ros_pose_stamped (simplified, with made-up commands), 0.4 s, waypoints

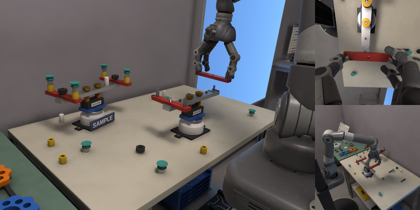R 458 -239 224, 1 8 -100, 100 0 1, 126, tips 0 -72 176, 30 53 179, 0 77 177, -30 51 178. Base. Camera -74 634 428, 64 -68 -34, -71 -70 6
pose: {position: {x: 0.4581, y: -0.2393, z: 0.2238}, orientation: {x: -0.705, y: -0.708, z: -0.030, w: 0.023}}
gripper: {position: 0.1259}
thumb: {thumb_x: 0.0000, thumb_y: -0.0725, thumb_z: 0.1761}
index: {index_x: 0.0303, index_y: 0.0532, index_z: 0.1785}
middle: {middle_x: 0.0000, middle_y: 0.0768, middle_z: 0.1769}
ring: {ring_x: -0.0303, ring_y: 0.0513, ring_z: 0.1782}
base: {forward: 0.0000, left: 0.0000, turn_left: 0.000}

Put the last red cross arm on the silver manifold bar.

pose: {position: {x: 0.4507, y: -0.2420, z: 0.2055}, orientation: {x: -0.701, y: -0.711, z: -0.029, w: 0.031}}
gripper: {position: 0.1110}
thumb: {thumb_x: 0.0000, thumb_y: -0.0627, thumb_z: 0.1774}
index: {index_x: 0.0303, index_y: 0.0536, index_z: 0.1785}
middle: {middle_x: 0.0000, middle_y: 0.0610, middle_z: 0.1789}
ring: {ring_x: -0.0303, ring_y: 0.0516, ring_z: 0.1782}
base: {forward: 0.0001, left: 0.0000, turn_left: 0.000}
